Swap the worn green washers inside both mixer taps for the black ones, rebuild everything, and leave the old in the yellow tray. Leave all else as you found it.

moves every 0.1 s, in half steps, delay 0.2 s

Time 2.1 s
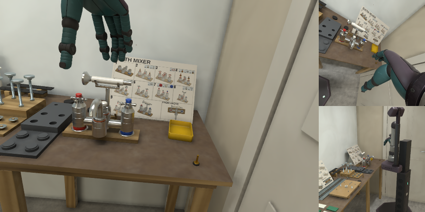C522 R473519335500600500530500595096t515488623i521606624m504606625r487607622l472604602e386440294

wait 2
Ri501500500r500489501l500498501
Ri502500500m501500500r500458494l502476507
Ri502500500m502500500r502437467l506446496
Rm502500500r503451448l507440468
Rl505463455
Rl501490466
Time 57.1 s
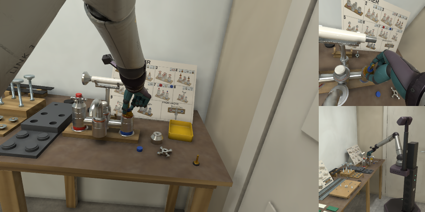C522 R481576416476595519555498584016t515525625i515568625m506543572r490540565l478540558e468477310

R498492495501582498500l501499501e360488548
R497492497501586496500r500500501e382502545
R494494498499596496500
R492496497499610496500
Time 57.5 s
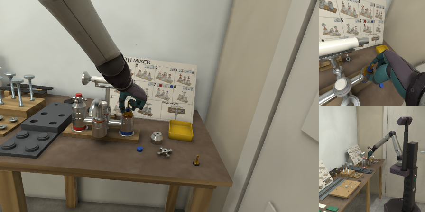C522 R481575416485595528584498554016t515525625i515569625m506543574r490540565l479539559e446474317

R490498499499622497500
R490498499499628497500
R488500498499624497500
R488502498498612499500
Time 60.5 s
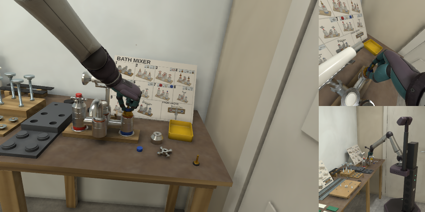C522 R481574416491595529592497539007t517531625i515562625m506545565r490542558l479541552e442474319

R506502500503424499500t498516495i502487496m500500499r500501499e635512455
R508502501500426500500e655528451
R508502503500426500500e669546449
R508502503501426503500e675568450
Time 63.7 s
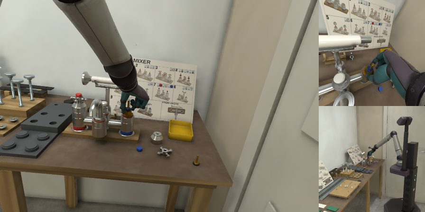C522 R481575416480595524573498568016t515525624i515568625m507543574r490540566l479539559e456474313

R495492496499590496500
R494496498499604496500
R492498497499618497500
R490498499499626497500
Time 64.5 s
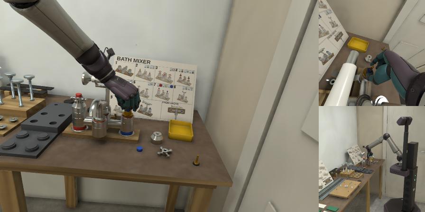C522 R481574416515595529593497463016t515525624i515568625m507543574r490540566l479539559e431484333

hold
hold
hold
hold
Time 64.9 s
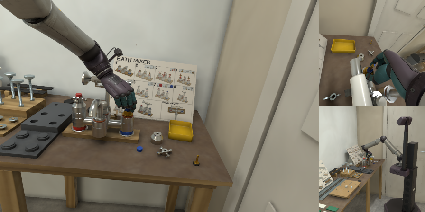C522 R480574416522595523579496439016t515525624i515568625m507543574r490540566l479539559e429490340

Rt500502500i500497500
Rt500504500i500496500
Ri500496500
Rt500503500i500495500
Rt500503500i500495500
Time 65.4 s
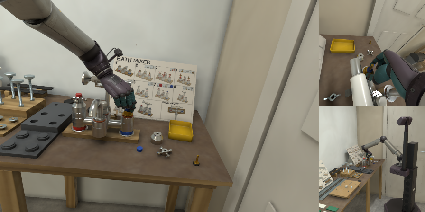C522 R480574416522595523579496439011t515528624i515566625m507543574r490540566l479539559e429490340

Rt500504500i501495500
Ri500500499
Rt499500500i500498499
Rt500505499i501493498m500500499
Rt501510497i502487497m500500497r500500497l500500498
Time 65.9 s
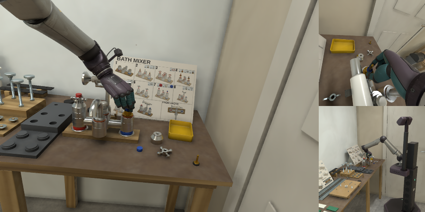C522 R480574416522595523579496439008t515530624i515562625m507543574r490540566l479539559e429490340

R501500496500498500500t501514495i503484495l501500497
R501500496500482500500t501514496m500500497r500500497
R503500497500460500500m500500497r500500497l501501497
R506498496500430500500m500500497e516448444
R508500496500406500500m500500497r500500497l500500498
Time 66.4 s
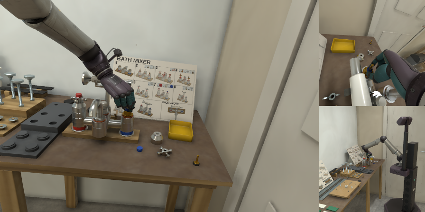C522 R480574415520595524583496445006t516531624i516561625m507543570r490540562l479539556e429488338

R510500497500390500500m500500497r500500497l500500498
R510500497500382500500
R511500500500380500500m500500497r500501498l500501498
R508500501500380500500
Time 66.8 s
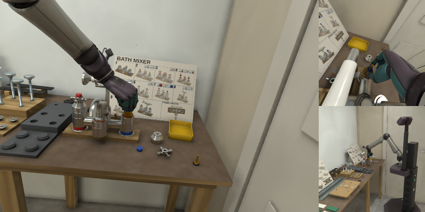C522 R481574415505595531600496495006t515531624i516560625m507544566r491540559l479540553e433478326

R508500501500390500500
R506500502502406501500m500501498r499501499l500501499
R506502502502420501500e615500458
R505502504502426501500
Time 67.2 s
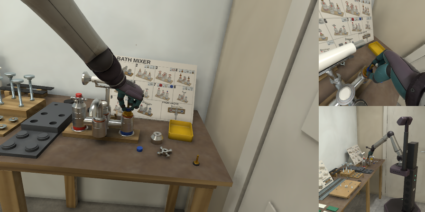C522 R481574416486595527585497553006t516531624i516560625m507544564r490541557l479541552e446474317

R505502504502428501500r500501499e648528455
R505502504502428501500
R502502505502428501500e665564453
R502502507501418503500
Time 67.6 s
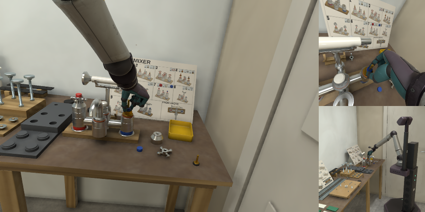C522 R482574416477595520558497581006t517531624i516560625m507545563r490542556l478542551e467476310

R502500507501404503500e690630461
R502500507503402503500
R502500505503410503500
R501500503503436503500
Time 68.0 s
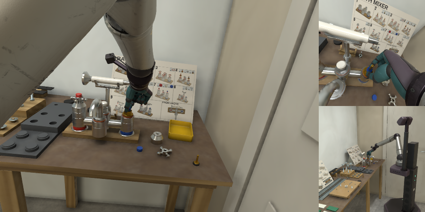C522 R482574416471596507515498599007t517531624i516560625m507545563r490542556l478542551e494492304

hold
R500500500501484503500
hold
hold
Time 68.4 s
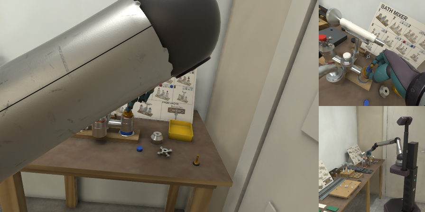C522 R482574417470595500488496599007t517530624i516560625m507545563r490542556l478542551e504504304

hold
R499500497499504502500t498512496i501489496
R499500497500508500500t499505499i500495499
R499500497500510500500t500499500i500501500
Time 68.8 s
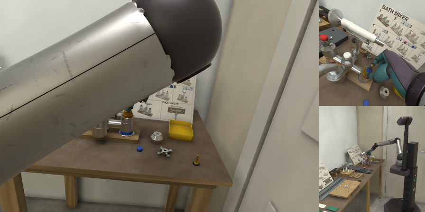C522 R482574417469595499487496599007t517530624i516560625m507545563r490542556l478542551e504505304

R501500498500510500500t500497500i500503500
R499500497500514500500t500495500i500505500
R499500497502522501500t499495500i500506500m500500503r500500503l500500502
R498498495500538500500t498495500m500499504r500499504l500499503
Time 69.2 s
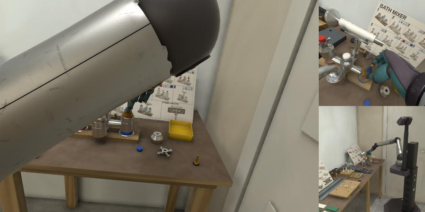C522 R482574417469595501493497600011t517528624i516563625m507545563r490542556l478542551e503503304

R498498495500556500500t498498500i499503500m499500506r500497504l501497504
R496500492500574500500t498501500m499500506r500499505l501498505
R496500492501584498500t499502500m500500503r500499505l500500503
R497498490501588498500m500500502r500500504l500500503e314390545
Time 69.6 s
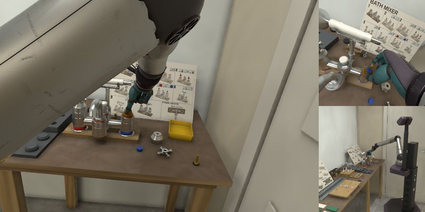C522 R482575417470595508518497598017t515524624i515568625m506544569r490540561l479539556e494492304

R499494491501584498500m500500502e311412549
R499490491503578499500r500500501e319440548
R498490493503574499500m500500502r500500501l500500501e333460547
R498490495503574499500m500500502e349478544
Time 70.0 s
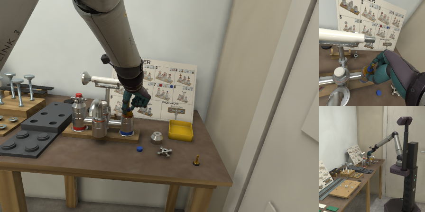C522 R481575416477595520559498580016t515525624i515569625m506544572r490540565l479539559e466476311

R495492496501578498500m500500502e361492544
R495492496501584496500t501501500e376504545
R494494498501596496500
R494494498499610496500
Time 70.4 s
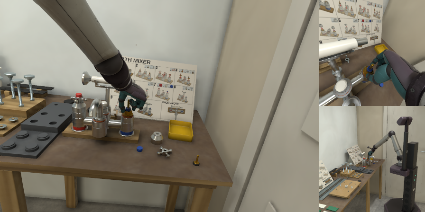C522 R481575415486595528586498550016t515525624i515569625m506543574r490540566l478539559e444474317

R492496499499622497500
R490498499499628497500
R485500499499624497500
R485502499498614499500
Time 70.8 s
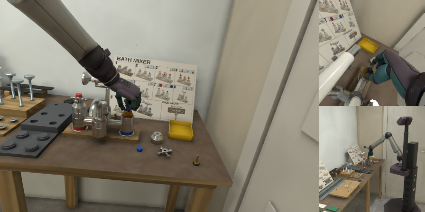C522 R481574416505595531600497491015t515526624i515569625m506543574r490540566l478539559e431479327

R487502500496588499500
R492502497496556499500
hold
hold
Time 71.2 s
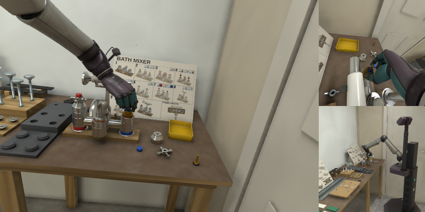C522 R480574416521595524582496443015t515526624i515569625m506543574r490540566l478539559e427489339

R499500497499502502500
hold
hold
hold
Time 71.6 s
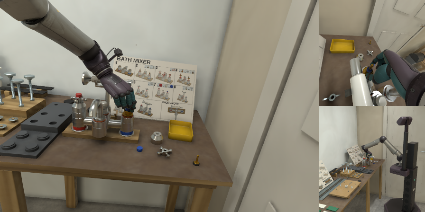C522 R480574416522595522579496439015t515526624i515569625m506543574r490540566l478539559e427490340

Rt500505500i500495500
hold
Rt499505500i500495500
Rt500504500i501495500
Rt500499500i501495500
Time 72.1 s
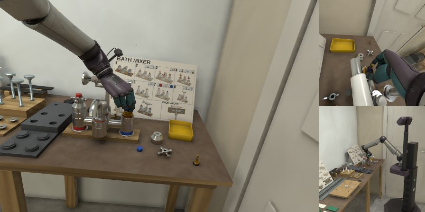C522 R480574416521595522580496439010t515530625i515565625m506544574r490540566l478539559e427490340

Rt500504499i500495499
Rt501508498i501493498m500500498r500500498l501500498
Rt501509497i501493497m500500497r500500497
R501500496500488500500t501511497i502490497m500500497r500500497l501500497
R504498495500468500500t500507498i501493498m500500497r500500497
R508498494500440500500m500500497r500500497l500500498e512452449
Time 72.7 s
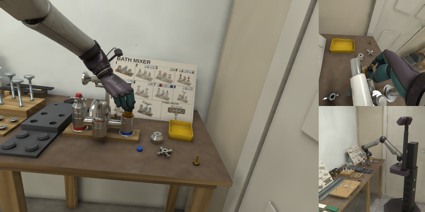C522 R480574416521595522580496440006t516532624i515562625m506544572r490540564l479539557e427490340

R510498495500414500500m500500497r500500497l500500498e521438429
R512498496500394500500m500500497l500501498e533432418
R511498498502384501500t500508498i501493498m500500497r500501498e543438415
R510498497502380501500t500510498i501492498m500500497r500501498l500501498e553446421
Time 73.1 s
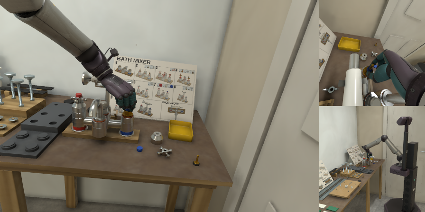C522 R480574416513595528594496467007t516531624i515562625m507544568r490540560l479539555e429482331

R510500497502378501500t500512497i501491498m500500497e574458429
R509500499500386500500t500514496i502490497m500501498r500501498l500501498
R509500499501402498500t500515495i502488496m500501498
R506500500503418499500t500517495i502487496r499501498l500501499e611496457
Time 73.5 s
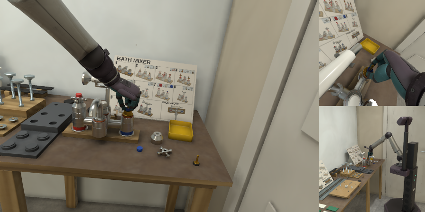C522 R481574416493595530595497530007t516531625i515561625m507544564r490541558l479541552e440475319

R506502500503426499500t500516496r499501499e623506459
R506502500502430501500
R508502503502430501500t499515495r500501499e657534454
R508502503501432503500e663552452
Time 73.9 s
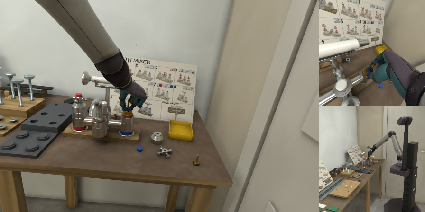C522 R481574416481595524572496570006t517532625i515561625m507545563r490542557l478542551e457474313

R505502504499424502500e674576453
R504502506499412502500
R506500506501402503500e683636469
R506500506503406503500e651642486
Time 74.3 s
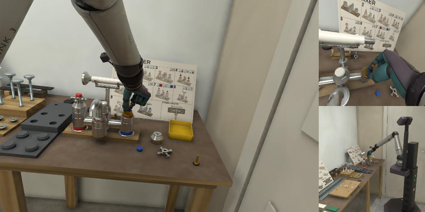C522 R481574416474595515540497591006t517531624i515561625m507545563r490543556l478542551e483483306

R507500505503422503500e608622500
R506500502503450503500e564582506
hold
hold
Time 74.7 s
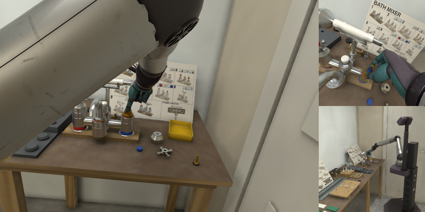C522 R481574417470595501494497600007t517530625i516560625m507545563r490543556l478542551e502502304

hold
hold
Rt497516495
Rt498510498i501493498
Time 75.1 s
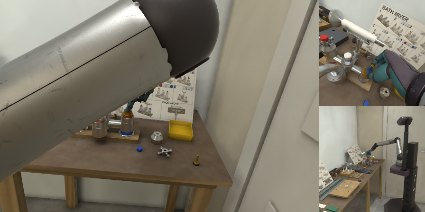C522 R481574417469595500487496599007t518531625i516560625m507545563r490543556l478542551e504504305

R503500499500506500500t499502500i500499500
R503500499500508500500t500498500i500502500
R503500499500510500500t500496500i500504500
R501500498499512502500t499495499i500507499m500500502r500499501l500499501
R501500496499516502500t497495499i499506500r500497503l500500503
